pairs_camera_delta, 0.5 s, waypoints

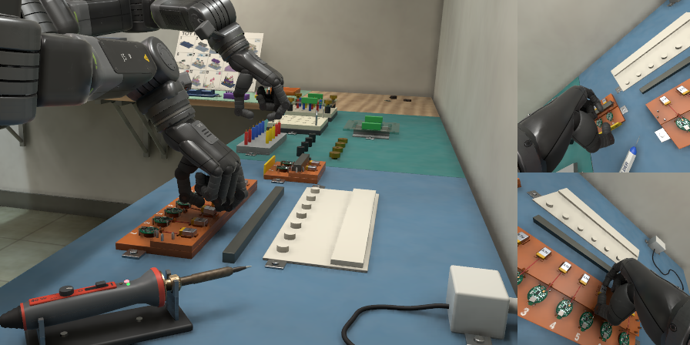R -73 58 830, -11 95 30, 97 17 -18, 7, tips 18 31 107, 18 61 109, 7 43 68, -10 41 61, -22 40 55. L 3 -98 1094, -3 97 25, -97 -9 22, 13, tips 18 -27 107, 17 -67 108, 7 -44 74, -10 -40 66, -21 -39 60. Base. Camera 1066, 3 -97 -25

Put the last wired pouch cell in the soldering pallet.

R: position x=+1 y=+3 z=+1 rotation rx=-1.2 ry=+1.5 rz=-5.3 grip=-3 thumb thumb_x=+0 thumb_y=+1 thumb_z=-2 index index_x=+0 index_y=-4 index_z=-1 middle middle_x=+0 middle_y=+0 middle_z=+0 ring ring_x=+0 ring_y=+0 ring_z=+0 little little_x=+0 little_y=+0 little_z=+0 | L: position x=+0 y=+0 z=+0 rotation rx=+0.0 ry=+0.1 rz=+0.0 grip=-1 thumb thumb_x=+0 thumb_y=-1 thumb_z=+0 index index_x=+0 index_y=+0 index_z=+0 middle middle_x=+0 middle_y=+0 middle_z=+0 ring ring_x=+0 ring_y=+0 ring_z=+0 little little_x=+1 little_y=-1 little_z=-1 | base forward=+0 left=+0 turn_left=+0.0
